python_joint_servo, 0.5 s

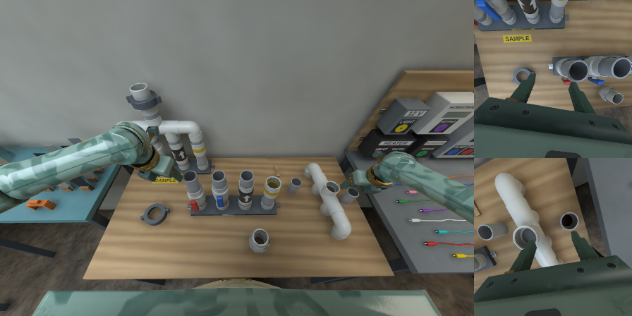R joints 33 63 -50 85 80 -69 46, 455 -462 871, 25 -2 -97, -13 -99 -1, 70. L joints 58 54 -68 121 88 -99 77, 427 222 1000, 26 -8 -96, -26 -96 1, 66. Torso joints 425. Base. Head 0 50. Camera 116 0 1457, 64 0 -77, 0 -100 0
right.servo_j([0.571, 1.101, -0.870, 1.488, 1.395, -1.199, 0.794])
right.gripper.move(0.070)
left.servo_j([1.008, 0.949, -1.190, 2.111, 1.533, -1.726, 1.352])
left.gripper.move(0.066)
torso.move(0.425)
base.move(0.000, 0.000, 0.000)
head.move(-0.002, 0.873)

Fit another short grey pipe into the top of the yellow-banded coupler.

right.servo_j([0.612, 0.964, -0.846, 1.143, 1.370, -1.095, 0.650])
left.servo_j([0.765, 1.096, -1.171, 1.972, 1.295, -1.344, 1.012])
